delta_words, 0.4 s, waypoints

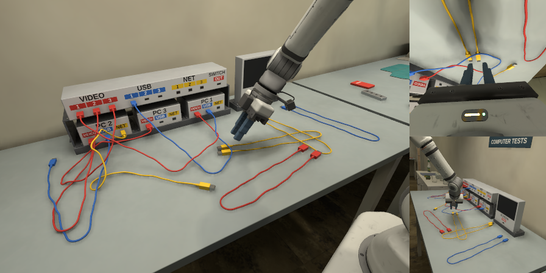R 78 343 561, -52 85 -8, 16 0 -99, 22. Camera 412, -2 53 85, 100 5 0

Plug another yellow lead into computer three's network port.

R left 23 down 19 near 7
